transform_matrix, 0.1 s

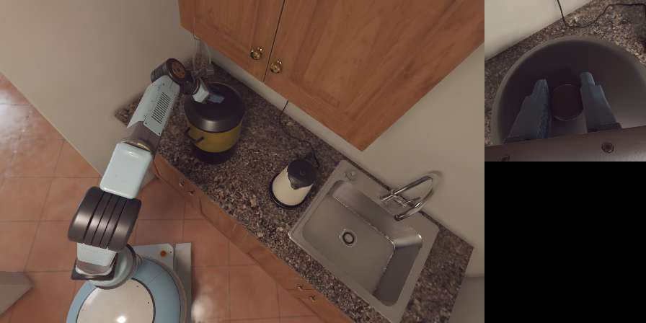R 673 -447 363, 28 -67 -69, -92 -38 0, 34. Camera 31 -395 1123, 43 -14 -89, -10 -99 11
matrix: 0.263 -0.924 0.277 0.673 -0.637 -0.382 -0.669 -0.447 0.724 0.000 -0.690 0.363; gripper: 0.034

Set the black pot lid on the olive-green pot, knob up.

matrix: 0.264 -0.924 0.276 0.673 -0.638 -0.382 -0.669 -0.447 0.724 0.001 -0.690 0.363; gripper: 0.000
